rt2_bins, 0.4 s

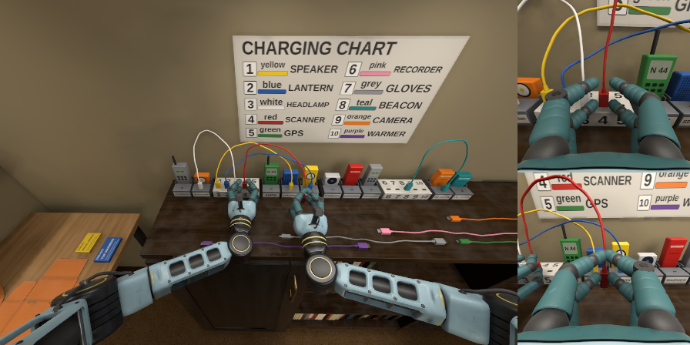R 535 -134 108, 100 0 0, 0 -100 0, 0, tips 18 -2 130, 19 7 131, -19 12 130, -19 -10 130. L 614 50 67, 100 -1 2, -1 -100 1, 13, tips 19 15 131, 19 -14 131, -19 -15 131, -19 15 131. Base. Head 0 43. Camera 137 0 575, 73 0 -68, 0 -100 0

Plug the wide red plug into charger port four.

0 128 174 126 128 128 128 255 128 128 128 128 128 128 128 128 128 128 128 128 86 154 141 128 129 129 225 128 128 128 128 128 128 128 128 128 128 128 128 128 128 128 128 128
